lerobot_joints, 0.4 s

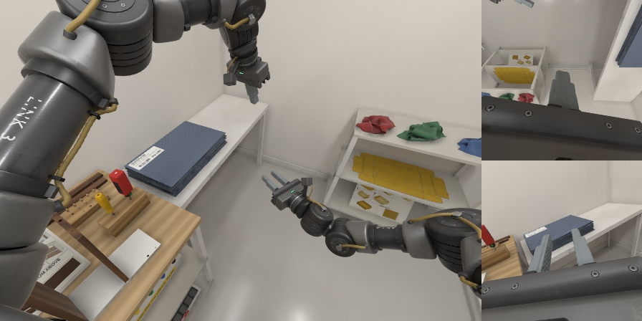R joints 68 20 -123 86 47 -18 -108, 638 23 252, 69 73 0, 73 -69 0, 32. L joints 120 3 -120 51 -66 34 114, 719 103 497, 30 -17 -94, 50 87 0, 0. Torso joints 930. Base. Head 12 42. Camera 135 16 772, 73 16 -67, 21 -98 0
{"right_j1.pos": 68.1, "right_j2.pos": 19.5, "right_j3.pos": -122.7, "right_j4.pos": 85.5, "right_j5.pos": 47.3, "right_j6.pos": -17.9, "right_j7.pos": -108.4, "right_grip.pos": 29, "left_j1.pos": 119.6, "left_j2.pos": 3.0, "left_j3.pos": -119.9, "left_j4.pos": 50.5, "left_j5.pos": -65.8, "left_j6.pos": 33.9, "left_j7.pos": 114.1, "left_grip.pos": 0, "t1.pos": 929.8, "forward.pos": 0.0, "left.pos": 0.0, "turn_left.pos": 0.0, "pan.pos": 12.4, "tilt.pos": 41.9}

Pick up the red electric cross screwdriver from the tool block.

{"right_j1.pos": 68.1, "right_j2.pos": 19.5, "right_j3.pos": -122.7, "right_j4.pos": 85.7, "right_j5.pos": 47.3, "right_j6.pos": -18.1, "right_j7.pos": -108.6, "right_grip.pos": 29, "left_j1.pos": 119.7, "left_j2.pos": 3.4, "left_j3.pos": -119.7, "left_j4.pos": 51.0, "left_j5.pos": -65.9, "left_j6.pos": 33.6, "left_j7.pos": 114.2, "left_grip.pos": 0, "t1.pos": 929.8, "forward.pos": 93.3, "left.pos": 10.2, "turn_left.pos": 13.1, "pan.pos": 12.2, "tilt.pos": 41.9}
